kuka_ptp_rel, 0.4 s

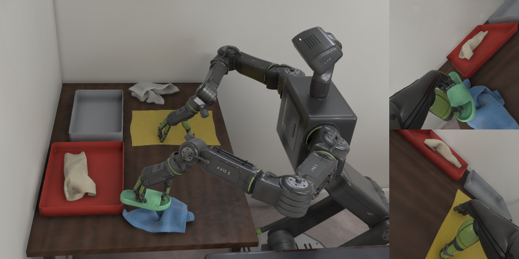R joints 85 55 -91 123 -132 74 -106, 475 -186 813, 2 0 -100, 100 1 2, 96, tips 14 -11 123, 21 102 126, 4 104 125, -13 104 121, -28 103 103. L joints 105 55 -98 93 80 -59 31, 584 261 925, 5 -2 -100, -98 21 -5, 37, tips 14 -16 124, 21 -70 125, 4 -66 125, -13 -78 122, -27 -64 109. Torso joints 281. Base. Camera 640 1392 1935, -12 -82 -56, -99 11 6

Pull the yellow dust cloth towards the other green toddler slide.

R: PTP_REL {A1 -0.22, A2 -6.46, A3 0.25, A4 -0.71, A5 -1.00, A6 3.96, A7 4.29}
R: SET_thumb({thumb_x 1.7, thumb_y 0.2, thumb_z -0.7})
L: PTP_REL {A1 0.02, A2 0.02, A3 0.00, A4 0.05, A5 -0.02, A6 -0.02, A7 0.03}
L: GRIP(22.4)
L: SET_thumb({thumb_x 1.1, thumb_y -0.1, thumb_z 0.0})
L: SET_ring({ring_x 0.0, ring_y 1.4, ring_z -0.1})
